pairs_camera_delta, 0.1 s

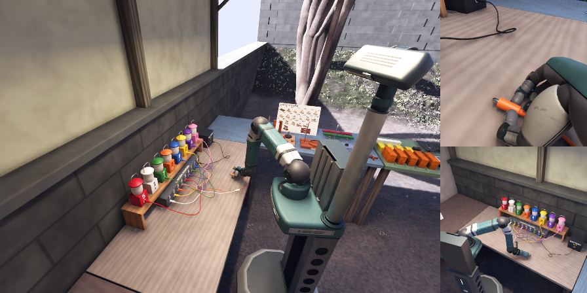R 94 225 1588, -58 61 54, 25 -49 83, 1, tips 18 35 104, 19 58 106, 6 44 72. Base. Camera 1752, 2 -86 -51

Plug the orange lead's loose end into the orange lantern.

position x=+0 y=+2 z=-1 rotation rx=-0.2 ry=+0.0 rz=+0.0 grip=-1 thumb thumb_x=+1 thumb_y=+12 thumb_z=-5 index index_x=+2 index_y=-12 index_z=-6 middle middle_x=+0 middle_y=+0 middle_z=-3 | base forward=+0 left=+0 turn_left=+0.0
